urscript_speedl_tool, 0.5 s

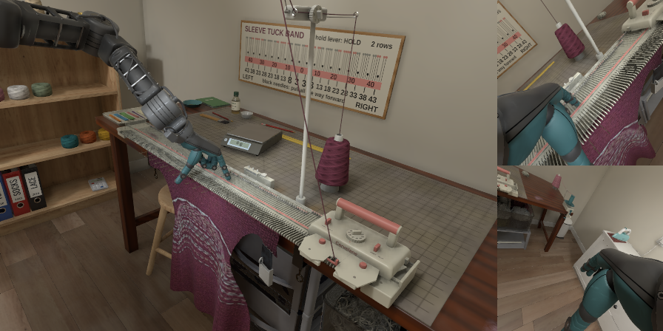R -281 217 -115, 0 100 0, 100 0 -6, 96, tips 15 -12 123, 21 106 124, 4 106 125, -13 107 122. L -90 425 787, 1 100 0, -92 1 -40, 89, tips 13 31 114, 21 -107 124, 5 -40 64, -10 -38 59. Base. Camera 1224, 2 43 90, 100 -6 0

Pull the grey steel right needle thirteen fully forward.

speedl(in_tool([0.000, 0.000, 0.000, 0.00, 0.00, 0.00]), a=5) # right
rq_move(0) # right
set_thumb([0.000, 0.000, 0.000]) # right
set_index([0.000, 0.000, 0.000]) # right
set_middle([0.000, 0.000, 0.000]) # right
set_ring([0.000, 0.000, 0.000]) # right
speedl(in_tool([0.037, -0.074, -0.020, 0.00, 0.00, 0.00]), a=5) # left
rq_move(20) # left
set_thumb([0.000, 0.000, 0.000]) # left
set_index([0.000, 0.000, 0.000]) # left
set_middle([0.000, 0.000, 0.000]) # left
set_ring([0.000, 0.000, 0.000]) # left
set_base([0.000, 0.000, 0.000])
